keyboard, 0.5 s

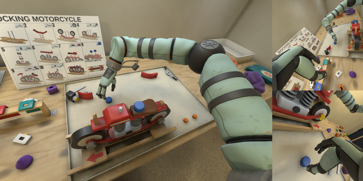R -72 390 332, 0 100 0, -56 0 -83, 45, tips 12 11 104, 20 68 105, 5 68 105. L -416 169 106, 32 94 -12, -36 0 -93, 16, tips 13 -20 104, 13 -59 105, 5 -37 62. Base. Head -25 31. Camera 454, 10 73 68, 99 -13 0

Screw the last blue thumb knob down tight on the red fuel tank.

R> f10 q1
